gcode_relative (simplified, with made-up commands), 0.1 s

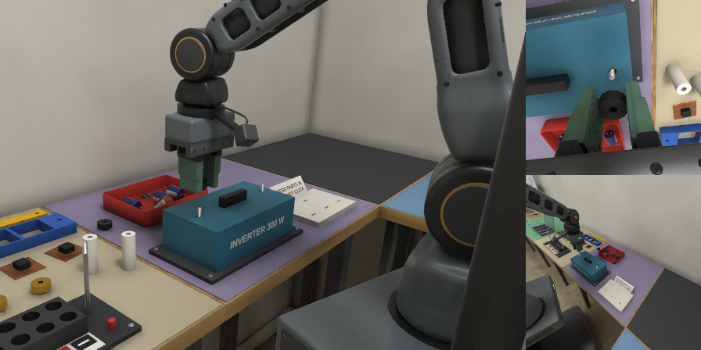R 388 196 136, 1 0 -100, -31 95 -1, 24. Base. Camera -208 537 378, 75 -58 -32, -59 -80 7

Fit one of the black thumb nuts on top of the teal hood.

G91 G1 X0.0 Y0.0 Z0.0 A0.0 B0.0 C0.0 S14.3
